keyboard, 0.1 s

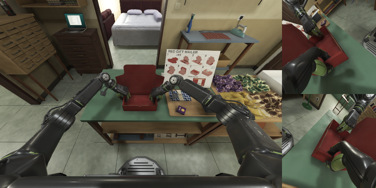R 105 559 414, 1 100 0, -100 1 6, 5, tips 14 35 123, 23 54 125, 7 55 125, -10 43 56, -22 42 51. L -124 558 428, -1 100 1, -100 -1 0, 5, tips 15 -39 123, 24 -59 125, 6 -59 125, -10 -43 56, -22 -42 51. Base. Head 0 49. Camera 1402, 0 75 66, 100 0 0

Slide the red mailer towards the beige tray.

R> r1 x4 thumb -1 -9 3 index 1 4 2 middle 0 3 1 L> a1 r1 x4 thumb -1 8 3 index 1 -3 1 middle 0 -3 1
